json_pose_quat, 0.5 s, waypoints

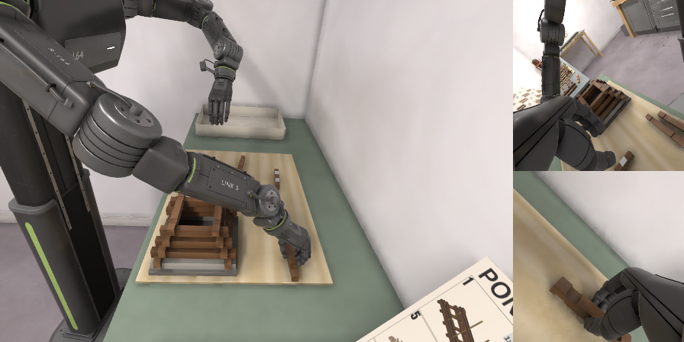R 622 -123 26, 0 0 -100, 98 21 0, 13, tips 12 25 105, 18 50 106, 3 51 105, -11 50 103, -23 49 92. L 355 168 242, -1 1 -100, 0 100 1, 28, tips 13 -18 105, 18 -59 106, 4 -60 105, -10 -60 102, -23 -62 92. Base. Camera 557 -619 556, -7 85 -52, 99 13 8
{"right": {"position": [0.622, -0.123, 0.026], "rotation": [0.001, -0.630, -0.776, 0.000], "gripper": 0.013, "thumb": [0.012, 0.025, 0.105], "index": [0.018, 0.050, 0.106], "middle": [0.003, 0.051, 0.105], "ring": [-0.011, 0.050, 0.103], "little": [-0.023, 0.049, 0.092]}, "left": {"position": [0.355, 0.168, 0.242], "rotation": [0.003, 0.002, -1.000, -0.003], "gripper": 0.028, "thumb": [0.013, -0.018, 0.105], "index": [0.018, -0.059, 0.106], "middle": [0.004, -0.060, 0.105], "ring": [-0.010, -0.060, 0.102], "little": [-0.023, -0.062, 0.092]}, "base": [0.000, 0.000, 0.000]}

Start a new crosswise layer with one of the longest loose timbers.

{"right": {"position": [0.583, -0.128, 0.094], "rotation": [0.003, -0.521, -0.854, -0.002], "gripper": 0.000, "thumb": [0.012, 0.031, 0.103], "index": [0.018, 0.047, 0.105], "ring": [-0.011, 0.049, 0.102], "little": [-0.023, 0.047, 0.092]}, "left": {"middle": [0.004, -0.059, 0.106]}}
